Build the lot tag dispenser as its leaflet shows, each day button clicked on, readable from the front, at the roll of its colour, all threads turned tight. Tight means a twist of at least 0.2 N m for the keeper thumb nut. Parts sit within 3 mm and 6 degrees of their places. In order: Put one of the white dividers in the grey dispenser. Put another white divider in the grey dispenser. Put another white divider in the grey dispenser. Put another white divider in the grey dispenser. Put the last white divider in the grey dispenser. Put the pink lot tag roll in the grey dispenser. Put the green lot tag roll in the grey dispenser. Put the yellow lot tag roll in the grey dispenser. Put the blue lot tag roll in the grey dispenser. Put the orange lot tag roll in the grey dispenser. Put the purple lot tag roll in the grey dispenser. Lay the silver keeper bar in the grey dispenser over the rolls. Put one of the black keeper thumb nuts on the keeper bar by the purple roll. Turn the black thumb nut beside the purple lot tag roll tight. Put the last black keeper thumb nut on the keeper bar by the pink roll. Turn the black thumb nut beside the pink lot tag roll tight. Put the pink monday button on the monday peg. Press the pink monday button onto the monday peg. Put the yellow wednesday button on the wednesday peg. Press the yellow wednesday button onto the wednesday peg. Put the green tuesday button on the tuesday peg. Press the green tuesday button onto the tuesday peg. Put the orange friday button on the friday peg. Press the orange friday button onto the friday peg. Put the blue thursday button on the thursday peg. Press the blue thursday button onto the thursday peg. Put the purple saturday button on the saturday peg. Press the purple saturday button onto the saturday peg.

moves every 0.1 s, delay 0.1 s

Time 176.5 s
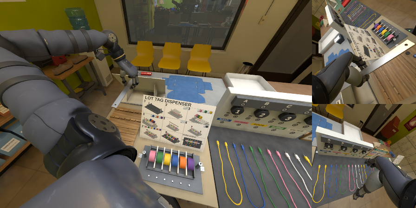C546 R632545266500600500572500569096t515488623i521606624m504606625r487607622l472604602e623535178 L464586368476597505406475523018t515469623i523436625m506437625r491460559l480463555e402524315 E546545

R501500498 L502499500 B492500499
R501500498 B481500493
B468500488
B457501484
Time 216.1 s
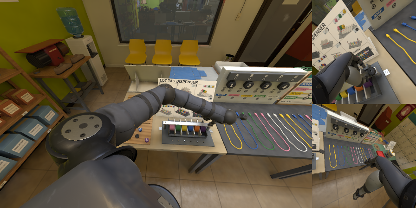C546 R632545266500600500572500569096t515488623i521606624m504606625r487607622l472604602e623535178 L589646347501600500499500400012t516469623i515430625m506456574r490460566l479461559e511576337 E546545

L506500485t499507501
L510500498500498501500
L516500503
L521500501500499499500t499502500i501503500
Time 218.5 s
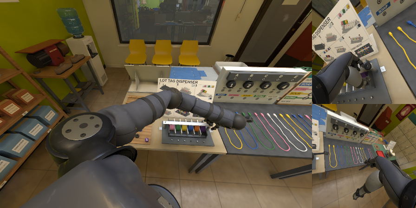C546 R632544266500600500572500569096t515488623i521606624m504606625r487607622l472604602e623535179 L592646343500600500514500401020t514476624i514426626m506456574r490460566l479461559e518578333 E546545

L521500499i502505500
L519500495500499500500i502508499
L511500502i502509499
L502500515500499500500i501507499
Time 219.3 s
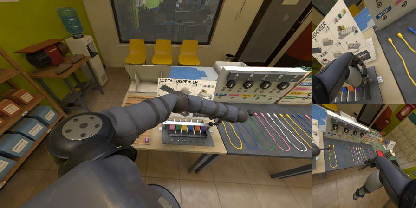C546 R632545266500600500572500569096t515488623i521606624m504606625r487607622l472604602e623535178 L598646351500600500518500402019t515477624i516431625m506456574r490460566l479461559e524578326 E546545

R500500498 L486499493t499499500
L481500494500499500500t496499500e486498514
L479500499500498501500t493499500
L480500504t492495499
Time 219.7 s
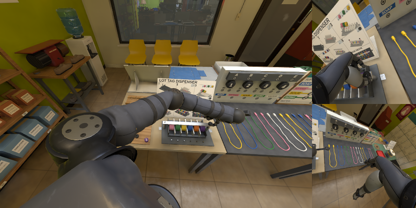C546 R632545266500600500572500569096t515488623i521606624m504606625r487607622l472604602e622535179 L592646350501600500520500402024t521482625i515430625m506456574r490460566l479461559e518578331 E546545

L486501498500498500500t493491499
R500500502 L496501486500498500500t496491499
R501500500 L505501476t500498500
L509500475500499500500t503501500
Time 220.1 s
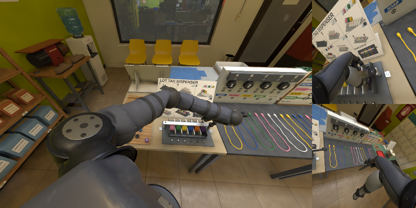C546 R632545266500600500572500569096t515488623i521606624m504606625r487607622l472604602e623535178 L588647346500600500523500403017t512475624i515430625m506456574r490460566l479461559e516578333 E546545

L510499486500498500500
L510499500
L514500507500499500500i501501500
L519500507500499500500i501503500
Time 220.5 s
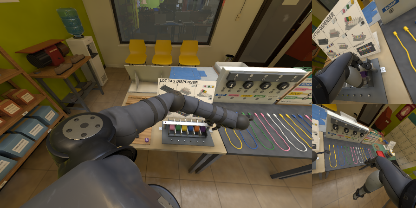C546 R632545266500600500572500569096t515488623i521606624m504606625r487607622l472604602e624535178 L592646342500600500525500403020t515476624i514427625m506456574r490460566l479461559e521579330 E546545

L521500501i502506500
L519500497500499499500i502508500
L511499503500499499500i502510499
L500499515500499500500i501509499
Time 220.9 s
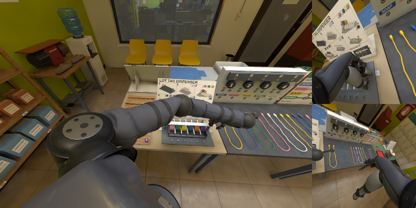C546 R632545266500600500572500569096t515488623i521606624m504606625r487607622l472604602e623535178 L599647343500600500527500404019t515476624i516429626m506456574r490460566l479461559e526579323 E546545

L493499524500499500500i500501500
L491500525500498499500i499497500
L490500513e492497512
L490500498500499500500e492497511
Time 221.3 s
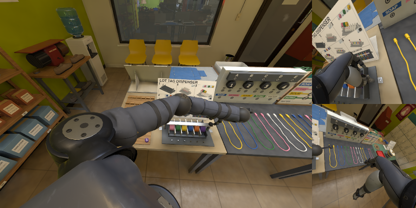C546 R632545266500600500572500569096t515488623i521606624m504606625r487607622l472604602e623535178 L597646352500600500529500404018t515477624i516431625m506456574r490460566l479461559e526578323 E546545

L487500492501498500500
L483500492t495500500
L484500496500499501500t492500500
Lt490496499
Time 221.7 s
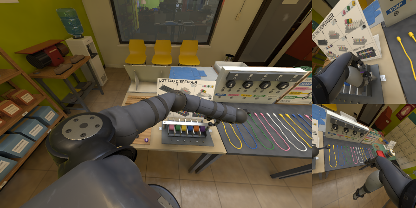C546 R632545266500600500572500569096t515488623i521606624m504606625r487607622l472604602e622535179 L592646349501600501531500405024t521482625i515430625m506456574r490460566l479461559e521578329 E546545

R498500502 L495501502t491493499
Lt495491498
R501500500 Lt498491498
Lt500491499
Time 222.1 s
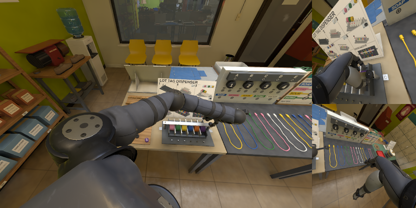C546 R632545266500600500572500569096t515488623i521606624m504606625r487607622l472604602e623535178 L591646349500600500531500405023t511481624i515430625m506456574r490460566l479461559e520578330 E546545

R499499500 Lt502491499
Lt503491499
L498499503t504491499
L493500504500499500500t505491499
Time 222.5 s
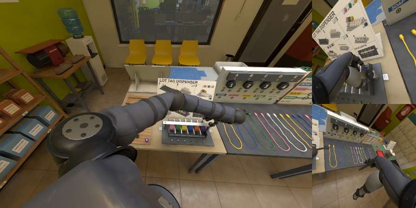C546 R632545266500600500572500569096t515488623i521606624m504606625r487607622l472604602e623535178 L590647349500600500531500405021t510479624i515430625m506456574r490460566l479461559e520578330 E546545

L490500502500498500500t505491499
L494499493500498500500t505491499
L502499483500498500500t505493499
L508500477
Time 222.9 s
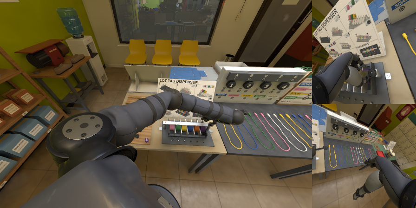C546 R632545266500600500572500569096t515488623i521606624m504606625r487607622l472604602e623535178 L588646347500600500533500406013t515471623i515430625m506456574r490460566l479461559e518579331 E546545

L511500479500498500500t500504501
L511500492t498507501
L511500504500499500500
L514500508500499500500
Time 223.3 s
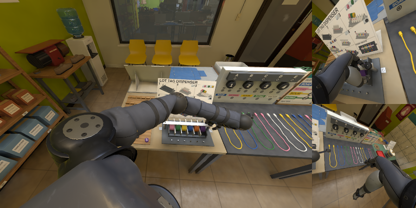C546 R632545266500600500572500569096t515488623i521606624m504606625r487607622l472604602e623535179 L592646342500600500536500407018t516474624i514426625m506456574r490460566l479461559e522580327 E546545

R501501501 L519500508500499499500i502505500
L521500502500499499500i502507499
L517500500i502510499
L507499507500499500500i501511499
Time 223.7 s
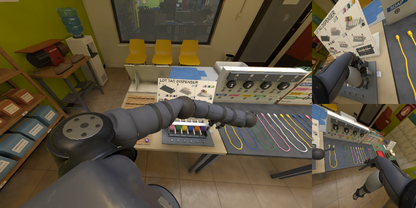C546 R632545266500600500572500569096t515488623i521606624m504606625r487607622l472604602e623535178 L598647344500600500538500407021t515476624i515425626m506456574r490460566l479461559e528579320 E546545

L496499518
L489499524500499499500i500499500
L487500521500498499500i499497500
L489500508500498500500i499496500e491496513
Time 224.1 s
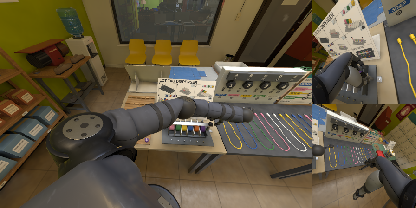C546 R632545266500600500572500569096t515488623i521606624m504606625r487607622l472604602e623535178 L597646351500600500540500408017t515476624i516433625m506456574r490460566l479461559e529579320 E546545

L490500494
L486500490500499501500
L482501491500498501500t495498500
L480501496t491498500
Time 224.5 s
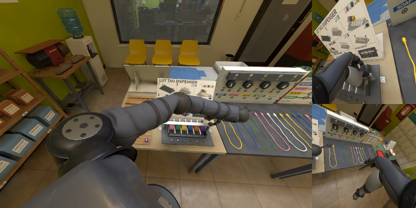C546 R632545266500600500572500569096t515488623i521606624m504606625r487607622l472604602e622535179 L592646350501600500541500409022t522480625i515430625m506456574r490460566l479461559e524578325 E546545

L482500498500498500500t490494499
L491500493500498500500t491491498
L504500486t498494499
L516501491t502499500
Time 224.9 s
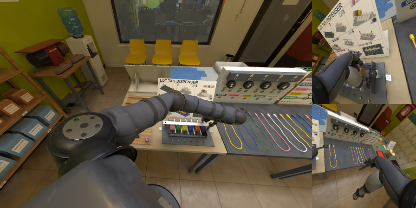C546 R632545266500600500572500569096t515488623i521606624m504606625r487607622l472604602e624535178 L588646346501600500544500410018t511476624i515430625m506456574r490460566l479461559e521579329 E546545

L520500502t504501500
L513499505500499500500
Lt502501500
hold
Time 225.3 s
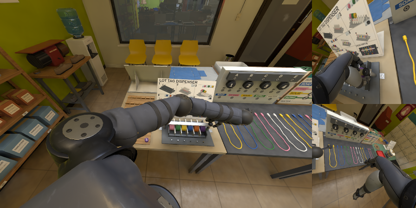C546 R632545266500600500572500569096t515488623i521606624m504606625r487607622l472604602e623535179 L594646347500600500545500410018t515476624i515430625m506456574r490460566l479461559e526579323 E546545

hold
hold
hold
hold
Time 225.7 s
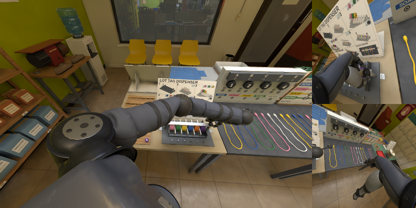C546 R632545266500600500572500569096t515488623i521606624m504606625r487607622l472604602e623535178 L594646347500600500545500410019t515476624i515430625m506456574r490460566l479461559e526579323 E546545

hold
L499501500t500496500i500504500
L500502499
L500502499502500501500
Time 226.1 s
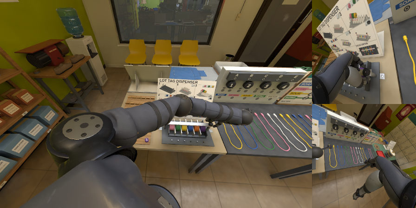C546 R632545266500600500572500569096t515488623i521606624m504606625r487607622l472604602e623535178 L594646346501600500545500410016t515475624i515431625m506456574r490460566l479461559e526579323 E546545

L500501499503500502500t500497500i500501500
Lt500497500i500499500
Lt501488497i502513497m500500499r500500499l500500499
L500500500t502475491i504527490m500500497r500500497l500500498
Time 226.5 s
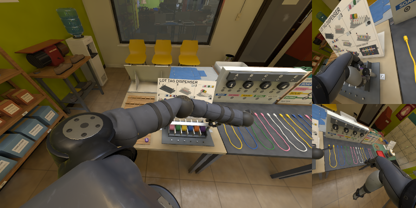C546 R632545266500600500572500569096t515488623i521606624m504606625r487607622l472604602e623535178 L594647346499600503545503411013t515472624i515432625m506456574r490460566l479461559e527579322 E546545

Lt504465484i506536483l501500497
Lm500500497r500500497
Lt504465484i507535483m500500497r500500497l501499497
Lt503465484m500500497
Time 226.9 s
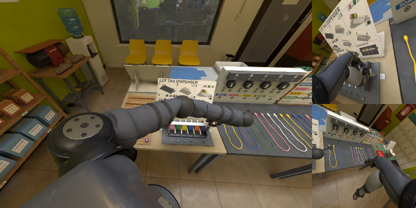C546 R632545266500600500572500569096t515488623i521606624m504606625r487607622l472604602e623535178 L594647346499600503545503411010t516470624i516434625m507456571r491460562l479461557e528579321 E546545

Lm500500497r500500497l500500498
Lm500500497r499500497l500500498
hold
Lm500500497r500499498l500499498
L500500500500502500500
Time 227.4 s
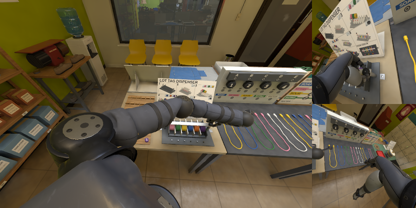C546 R632545266500600500572500569096t515488623i521606624m504606625r487607622l472604602e623535178 L594647346499600503545503411010t516470624i515435625m507456566r490460559l479460553e527579321 E546545

L500500500500507500500m500500497r500499498
L500500500500512500500m500499498r499499499l500499499
L500500500500514500500
L500500500500515500500
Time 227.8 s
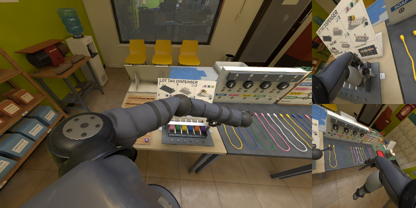C546 R632545266500600500572500569096t515488623i521606624m504606625r487607622l472604602e623535178 L594647346499600503536503407010t516470624i515434625m507456563r490459557l479459552e525579324 E546545

L500500500500515500500r500498499l500499499e489495514
L500500500500515500500
L500500500500515500500
L500500500500515500500
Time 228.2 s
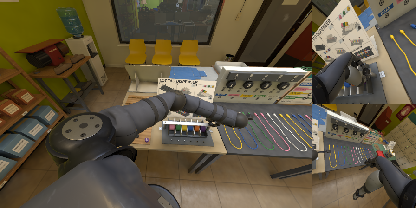C546 R632545266500600500572500569096t515488623i521606624m504606625r487607622l472604602e623535178 L594647346499600503515503401010t517470624i515434625m507455563r490457556l478458551e520578330 E546545

L501500500500515500500
L501500500500515499500
L501500500500515499500
L501500500500515500500t499465484i507536483
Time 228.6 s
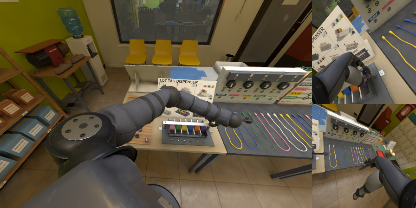C546 R632545266500600500572500569096t515488623i521606624m504606625r487607622l472604602e623535178 L594647346501600503494503400010t518470624i515434625m507455563r490457556l478458551e515577335 E546545

L499500500500515501500e490494509
L498500500500515500500t499469487i506532486
L498500501500514500500t499466484i507535483
L498500501500513500500t498467484
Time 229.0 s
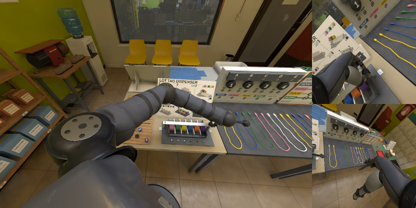C546 R632545266500600500572500569096t515488623i521606624m504606625r487607622l472604602e623535178 L594647346501600503472503404009t519469624i515435625m507455563r490457556l478458551e511575338 E546545

L499500501500509500500
Lt496467484
hold
hold
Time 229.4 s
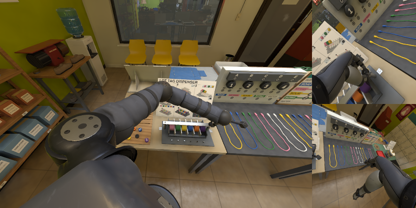C546 R632545266500600500572500569096t515488623i521606624m504606625r487607622l472604602e623535178 L594647346501600503460503408008t521468623i515435625m507455563r490457556l478458551e508575340 E546545

L499500501500506500500t495467484i507536482
L498500501500513500500
L498500501500516500500t494467484
L498500501500515500500e488494508
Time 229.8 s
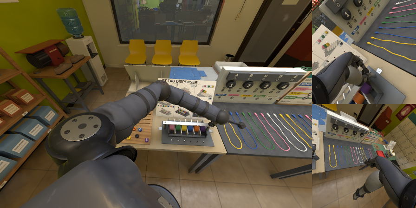C546 R632545266500600500572500569096t515488623i521606624m504606625r487607622l472604602e623535178 L594647346502600503450503414008t521468623i515435625m507455563r490457556l478458551e506574342 E546545

L499500501500510500500
Lt493467485
hold
Lt492467484
hold
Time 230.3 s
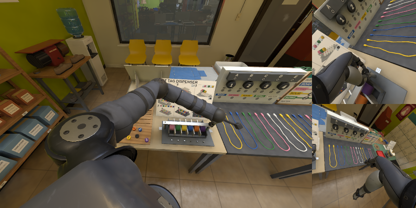C546 R632545266500600500572500569096t515488623i521606624m504606625r487607622l472604602e623535178 L594647346502600503441503420008t521468623i515435625m507455563r490457556l478458551e503573344 E546545

hold
L498500501500507500500
L498500501500513500500t491467484i507536481
L498500502500516500500
L495500505500514500500
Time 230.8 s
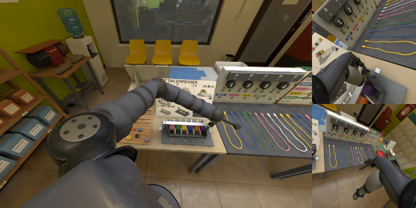C546 R632545266500600500572500569096t515488623i521606624m504606625r487607622l472604602e623535178 L594647345503600502433503426005t518466623i516438624m507455563r490457556l478458551e502572344 E546545

L493499508501508500500t503470485i504527486
R496499504 L494498512501502500500i503516492
Lt504474487
Lt503473486i503518490
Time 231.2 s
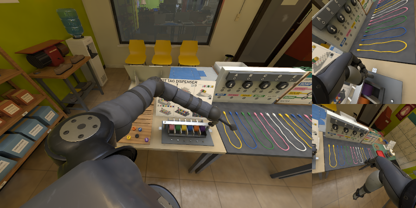C546 R632545266500600500572500569096t515488623i521606624m504606625r487607622l472604602e623535179 L594647344503600501423503436000t516458621i519455619m507455563r490457556l478458551e499572347 E546545

Lt499506503i497487506m499502511r500503510l501503509
Li497489506
L495499513t499510503i497481506m500500506r500502506l501502505
L495494514501496501500t501513501i496470505m500499503r500500502l500500502
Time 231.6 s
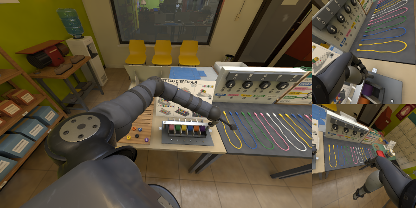C546 R632545266500600500572500569096t515488623i521606624m504606625r487607622l472604602e623535180 L594647344503600501423503436000t514464624i518455620m506457571r490460563l479461557e499572347 E546545

R499500502 L496489514501493501500i495465504r500500501l500500501
R499499502 L496489515501488500500i495462504e504493500
L496496511500484500500i497477501r500500501e508497497
L499499502500482500500i500502500e512502494
